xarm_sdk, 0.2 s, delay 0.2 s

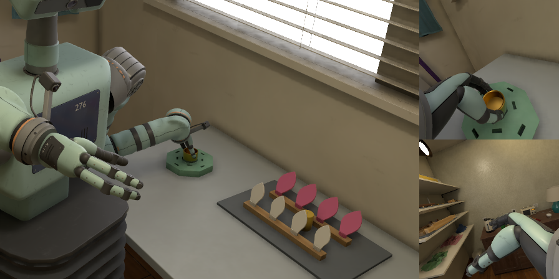R 441 -254 534, 67 64 -38, 73 -66 17, 81, tips 13 -10 103, 18 89 104, 3 90 105. L 13 622 51, 26 37 -89, 81 -58 0, 41, tips 13 -12 104, 17 -66 105, 4 -66 105. Base. Camera 852 -786 937, -43 78 -46, 85 52 9
right.set_servo_cartesian([441.0, -253.6, 534.0, 155.2, -65.5, 70.9])
right.set_gripper_position(850)
right.move_thumb(12.6, -10.3, 103.3)
right.move_index(17.8, 89.0, 104.3)
right.move_middle(3.4, 89.6, 105.3)
left.set_servo_cartesian([13.4, 621.6, 50.8, -180.0, -27.0, 54.6])
left.set_gripper_position(435)
left.move_thumb(12.7, -12.3, 104.2)
left.move_index(17.4, -66.3, 105.3)
left.move_middle(3.5, -66.1, 105.3)
base.move(0.0, 0.0, 0.0)

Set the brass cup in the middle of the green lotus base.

right.set_servo_cartesian([440.7, -253.6, 534.1, 155.3, -65.5, 70.8])
left.set_servo_cartesian([13.8, 621.3, 43.1, -180.0, -27.0, 54.6])
left.set_gripper_position(278)
left.move_thumb(13.9, -26.5, 102.1)
left.move_index(17.4, -57.8, 104.2)
left.move_middle(3.1, -60.9, 104.2)
